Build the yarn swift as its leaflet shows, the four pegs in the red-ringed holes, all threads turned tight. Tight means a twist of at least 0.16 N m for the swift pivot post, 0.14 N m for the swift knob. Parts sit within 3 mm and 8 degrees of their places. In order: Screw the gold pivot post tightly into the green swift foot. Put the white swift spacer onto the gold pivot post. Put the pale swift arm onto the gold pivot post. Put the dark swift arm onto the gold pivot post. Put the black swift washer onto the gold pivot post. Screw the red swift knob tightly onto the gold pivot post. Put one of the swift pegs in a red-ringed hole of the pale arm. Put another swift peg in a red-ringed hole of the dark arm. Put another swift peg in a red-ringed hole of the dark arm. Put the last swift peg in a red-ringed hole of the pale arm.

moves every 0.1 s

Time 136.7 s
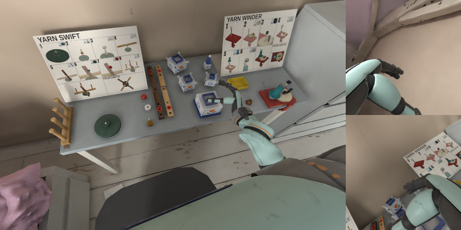C560 R543609338420522556557498582081t513490603i518589604m503590605e593612226 L369582252494509599596527503081t513510603i518411604m503411605e440597152

R501500499 L502499499
R501501500500500499500
R501505501499499495500e497504507
R500512504497496488500e499505513
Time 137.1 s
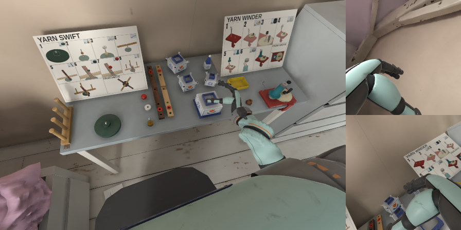C560 R543611339421528555556496583081t513490603i518589604m503590605e593612227 L370582252494509599596527503081t513510603i518411604m503411605e440597153

R498519506495492481500e500506519
R496525505494488474500e501506524
R495530503493482467500e503506529
R494531500493474463500e503505534
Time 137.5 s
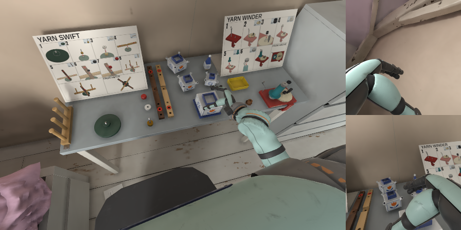C560 R541623340429560537537486592081t513490603i518589604m503590605e596613236 L370582252494509599596527503081t513510603i518411604m503411605e440597152

R495528496495467462500e503503537
R498523492498460462500e504501538
R501517490500455465500e504500539
R503510490503452470500e503498539
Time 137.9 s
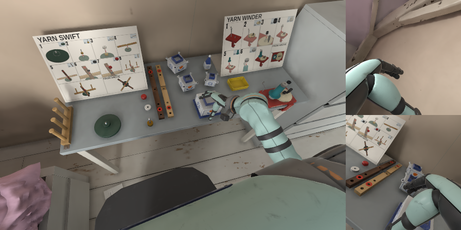C560 R540635336469595500461487591081t513490603i518589604m503590605e599613250 L370582252494509599596527503081t513510603i518411604m503411605e440597152

R505504490505452475500e503497536
R507499492506457481500e502496533
R508497495506463486500e501496528 L501499499
R506496497505472491500e499496523
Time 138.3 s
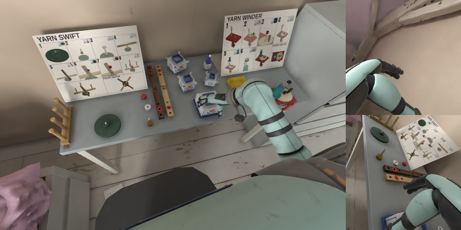C561 R543635332497600499413498550081t513490603i518589604m503590605e601611261 L369582252494509599596527503081t513510603i518411604m503411605e440597152

R504497499503483495500e498497516
R503499500501493498500e498499511
R502500499
hold
hold
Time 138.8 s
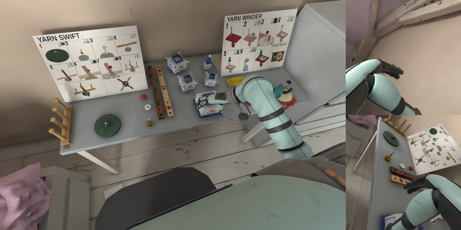C561 R544635333500600500409500540081t513490603i518589604m503590605e601611264 L369582252494509599596527503081t513510603i518411604m503411605e440597152

hold
hold
R502499499
R503499499
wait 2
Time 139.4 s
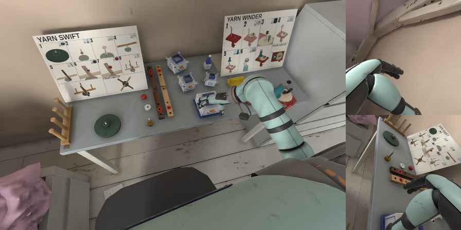C561 R544635332500600500409500540081t513490603i518589604m503590605e602610263 L369582252494509599596527503081t513510603i518411604m503411605e440597152

hold
L502502501
L503510508498500498500
L506523519496501495500
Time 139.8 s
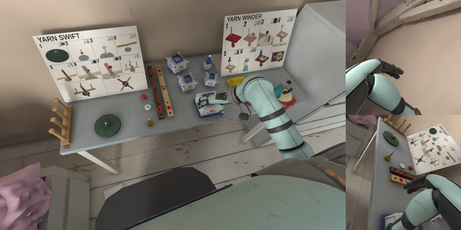C561 R544635332500600500409500541081t513490603i518589604m503590605e602610264 L370586255494511599597525503081t513510603i518411604m503411605e440598153

L511537531494503492500
L521548545490505490500
L535556558486509489500e484528537
L553561569482515490500e483528544
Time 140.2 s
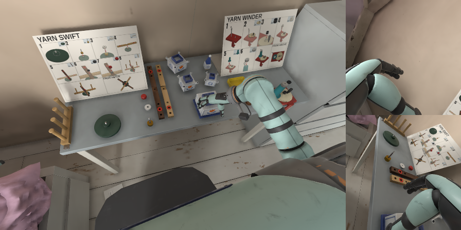C561 R544635332500600500409500541081t513490603i518589604m503590605e602610263 L382610278507527596599509490081t513510603i518411604m503410605e437609166

L574560575479521493500e481526549
L594554575476527498500e479524555
L612547568474534504500e479520560
L622538554474540511500e479515564
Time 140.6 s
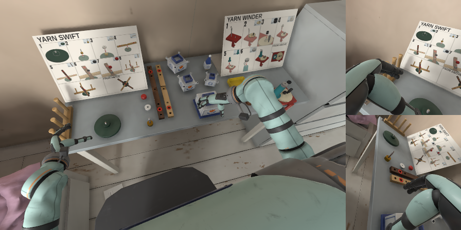C561 R544635332500600500409500541081t513490603i518589604m503590605e602611263 L427634309543558569585499448081t513510603i518411604m503410605e434620189

L622531535476543519500e480509565
L614526516479544525500e483504564
L598523499483543530500e485499561
L578521488487541533500e487495557
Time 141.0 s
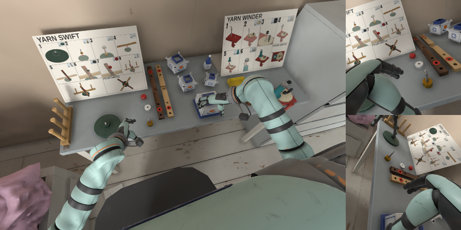C561 R544635332500600500409500541081t513490603i518589604m503590605e602610263 L474646312539590519536504407081t513510603i518411604m503410605e430623215

L557519483490537534500e490492551
L537516483493532532500e493490544
L523513485496526528500e494490536
L513510489497520523500e495491528
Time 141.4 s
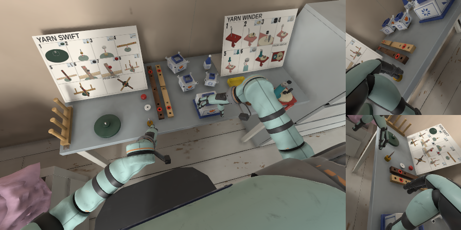C561 R544635332500600500409500541081t513490603i518589604m503590605e602610263 L487653305501600503494503400081t513510603i518411604m503410605e428620233

L506506493498513516500e496493519
L503502496499507508500e496495510
L502500498e496497505
hold
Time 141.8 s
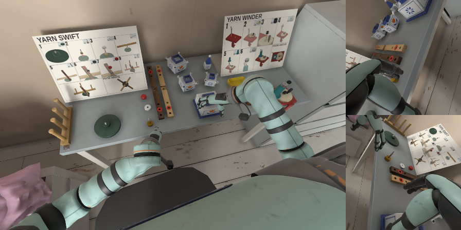C561 R544635332500600500409500541081t513490603i518589604m503590605e601610263 L487655304486599503481500402081t513510603i518411604m503410605e428619238

hold
hold
hold
L502499499
hold
L502499499
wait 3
B502504507
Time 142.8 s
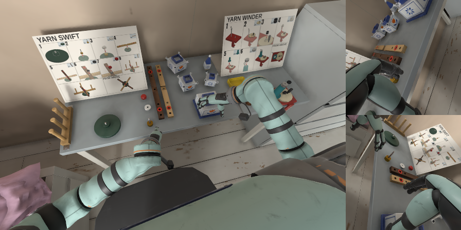C561 R544635332500600500409500541081t513490603i518589604m503590605e601610263 L488655304487599502481500402081t513510603i518411604m503410605e429619238

B507511521
B512520537
B516527551
B519532560
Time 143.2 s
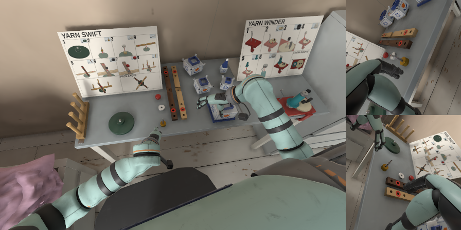C561 R543635332500600500409500540081t513490603i518589604m503590605e600611263 L487655304486599502481500402081t513510603i518411604m503410605e427619238

B520535564
B519535564
B517532559
B515526548
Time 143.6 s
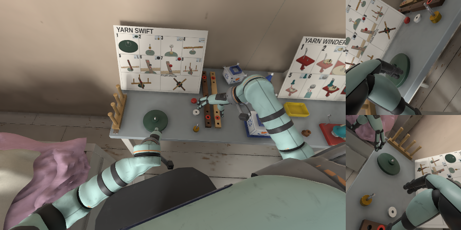C561 R544635332500600500409500541081t513490603i518589604m503590605e602610262 L488655303487599502481500402081t513510603i518411604m503410605e429619237

B511518533
B505508516
hold
hold
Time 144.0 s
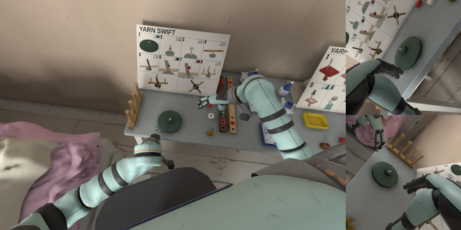C561 R545635332501600500409501541081t513490603i518589604m503590605e603610262 L489655303487599502481500402081t513510603i518411604m503410605e431619238

hold
hold
hold
hold
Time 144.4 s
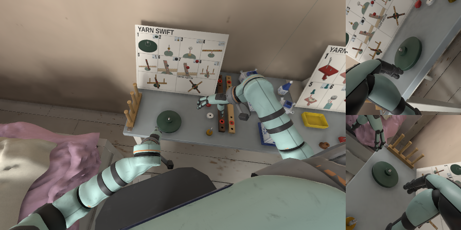C561 R544635332500600500409500540081t513490603i518589604m503590605e602610263 L488655304487599502481500402081t513510603i518411604m503410605e429619238

hold
hold
hold
hold
